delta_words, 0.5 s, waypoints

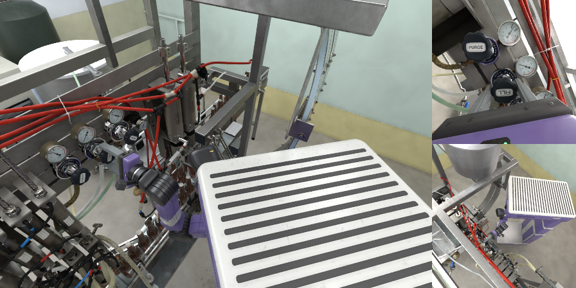R -368 570 503, -85 0 53, 15 -96 23, 58. Camera 2156, 2 71 70, 100 -3 0

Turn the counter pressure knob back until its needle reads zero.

R up 1 tipaway 0 open 24
